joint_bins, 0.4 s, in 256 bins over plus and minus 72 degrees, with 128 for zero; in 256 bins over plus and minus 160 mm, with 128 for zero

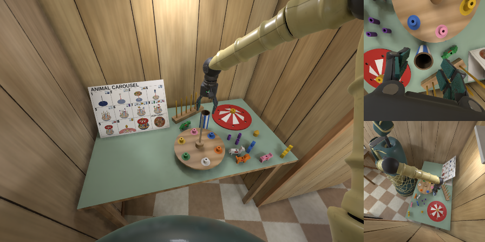R joints 132 14 29 95 -38 -52 53, 784 -102 173, -2 1 -100, 27 96 0, 74. Torso joints 580. Base. Head 3 43. Camera 133 4 674, 73 3 -68, 5 -100 0

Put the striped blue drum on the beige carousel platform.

128 128 128 128 128 129 128 169 128 128 128 128 128 128
